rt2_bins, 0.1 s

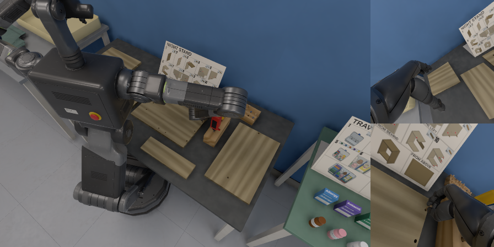R 239 -437 53, 6 2 -100, 90 -43 4, 0, tips 15 41 123, 24 55 125, 6 54 124, -10 42 58, -22 41 53. L 362 265 450, 0 0 -100, -94 34 0, 96, tips 15 12 123, 21 -106 124, 4 -106 125, -13 -107 122, -28 -104 102. Base. Camera -484 -499 1050, 55 13 -83, 23 -97 0

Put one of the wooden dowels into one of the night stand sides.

0 128 128 126 128 126 128 255 128 128 128 128 128 128 128 128 128 128 128 128 128 128 128 128 128 128 128 128 128 0 128 128 128 128 128 128 128 128 128 128 128 128 128 128 128 128 128 128
